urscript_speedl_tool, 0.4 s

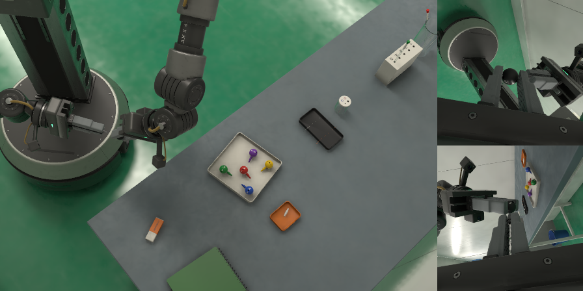R -221 1098 534, 97 12 -21, -13 99 -6, 5. L -165 1099 519, -65 74 14, -76 -64 -11, 22. Camera 1246, 6 91 41, 100 -7 0

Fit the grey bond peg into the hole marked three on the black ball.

speedl(in_tool([0.000, 0.000, 0.006, 0.00, 0.00, 0.00]), a=5) # right
rq_move(255) # right
speedl(in_tool([0.000, 0.002, 0.001, 0.00, 0.01, 1.95]), a=5) # left
rq_move(255) # left
